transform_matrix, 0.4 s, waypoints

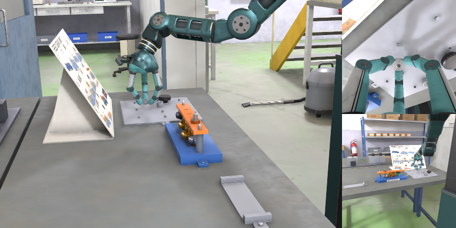R 506 -342 48, -1 0 -100, -99 -15 1, 22, tips 0 -20 152, 16 9 152, -17 10 152. Camera 1050 1047 429, -40 -87 -28, -91 42 -2
matrix: 0.151 -0.989 -0.005 0.506 -0.989 -0.151 0.002 -0.342 -0.003 0.005 -1.000 0.048; gripper: 0.022; thumb: 0.000 -0.020 0.152; index: 0.016 0.009 0.152; middle: -0.017 0.010 0.152

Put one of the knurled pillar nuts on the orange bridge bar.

matrix: 0.150 -0.989 -0.006 0.506 -0.989 -0.150 0.002 -0.342 -0.003 0.005 -1.000 0.102; gripper: 0.007; thumb: 0.000 -0.012 0.149; index: 0.007 0.004 0.147; middle: -0.006 0.003 0.147
